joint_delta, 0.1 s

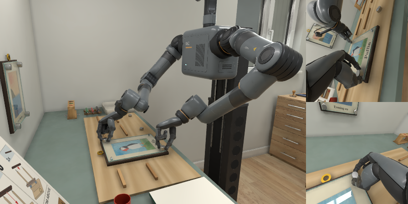R joints 38 21 -66 84 6 -77 127, 599 0 41, 21 34 -92, 69 -72 -11, 7, tips 16 30 123, 25 63 124, 6 44 65, -13 42 58. L joints 35 76 -99 128 -30 -52 78, 390 179 44, 31 25 -92, -78 62 -10, 7, tips 16 -30 123, 25 -63 124, 6 -44 64, -13 -42 57. Torso joints 729. Base. Camera 735 886 425, -38 -89 -23, -92 39 0

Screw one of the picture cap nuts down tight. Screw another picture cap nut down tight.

R498491501490492492516493t502510498i499491497m500500499r500500500 L500505498496490519495493t501490498i499509497m500499499r500499499 B500500500
